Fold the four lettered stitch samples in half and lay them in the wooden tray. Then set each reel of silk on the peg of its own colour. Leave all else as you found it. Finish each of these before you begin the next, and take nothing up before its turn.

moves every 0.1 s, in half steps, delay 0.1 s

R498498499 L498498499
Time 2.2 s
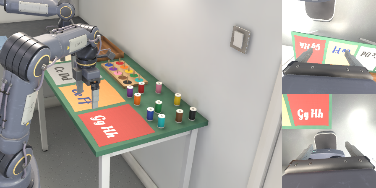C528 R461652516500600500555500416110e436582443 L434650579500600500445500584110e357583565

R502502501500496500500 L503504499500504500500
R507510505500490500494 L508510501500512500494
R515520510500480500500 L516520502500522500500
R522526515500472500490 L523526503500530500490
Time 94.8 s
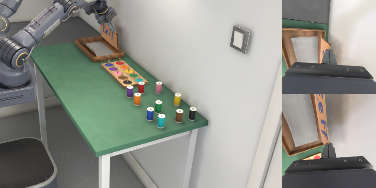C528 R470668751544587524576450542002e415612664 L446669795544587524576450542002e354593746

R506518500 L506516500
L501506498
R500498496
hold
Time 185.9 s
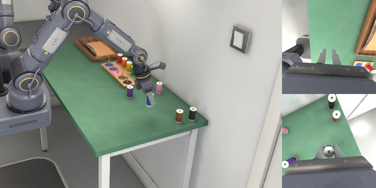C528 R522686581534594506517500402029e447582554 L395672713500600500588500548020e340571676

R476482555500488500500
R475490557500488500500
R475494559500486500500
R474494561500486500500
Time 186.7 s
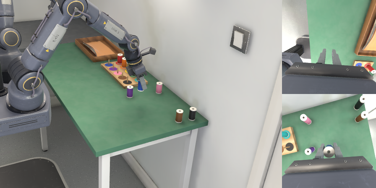C528 R512682605532594513535500406029e443579560 L395672713500600500588500548020e340571676

R469496572500484500500
R470496570500486500500
R467496573500484500500
R469496574500484500500
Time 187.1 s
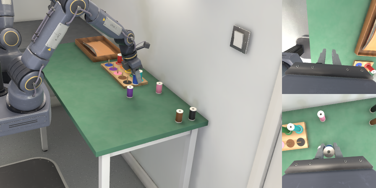C528 R506681620530594515545500411029e442580566 L395672713500600500588500548020e340571676

R469498572502484501500
R470498570502484501500
R468498569500486500500
R468498569500486500500
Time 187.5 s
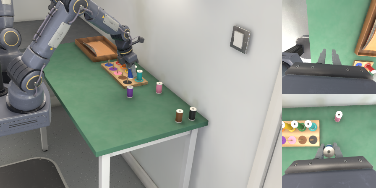C528 R499681635528594519555501417029e442581573 L395672713500600500588500548020e340571676

R468498569501486498500
R469498567501484498500
R468498569500484500500
R471500568502484501500
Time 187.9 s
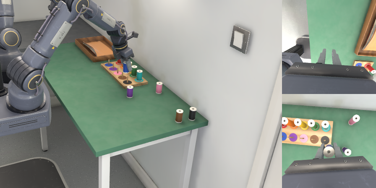C528 R493681649527594522564500423029e442583581 L395672713500600500588500548020e340571676

R470498570502484501500
R468498569500484500500
R467498573500484500500
R468500571501484498500
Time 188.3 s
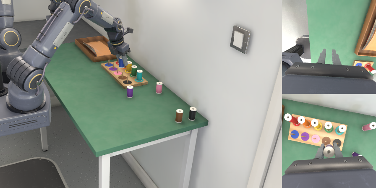C528 R487681664523594524572500431029e442586588 L395672713500600500588500548020e340571676

R468500569503484499500
R468500569502484501500
R472498566500486500500
R471500568500486500500
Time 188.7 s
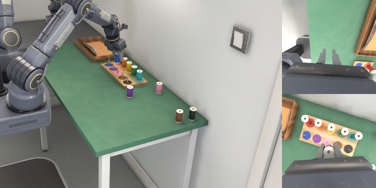C528 R480681679520594527579500439029e441590597 L395672713500600500588500548020e340571676

R470500564500486500500
R471500562502486501500
R472500560503486499500
R475500557501488498500
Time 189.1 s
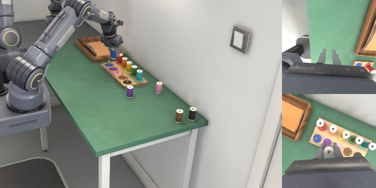C528 R474682692518594529585501447029e441596605 L395672713500600500588500548020e340571676

R476502555500488500500
R477506551500488500500
R481520542502490501500
R482532534502492501500
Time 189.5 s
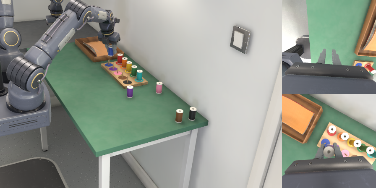C528 R470683704515594530589500455029e439603613 L395672713500600500588500548020e340571676

R488534525
R492524516501496498500
R496512505
R498504499
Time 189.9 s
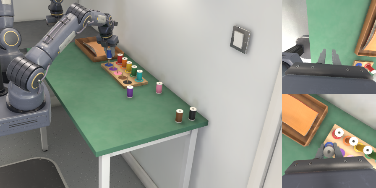C528 R467689709514594531591500458029e438609618 L395672713500600500588500548020e340571676

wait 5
R500498496
hold
hold
hold
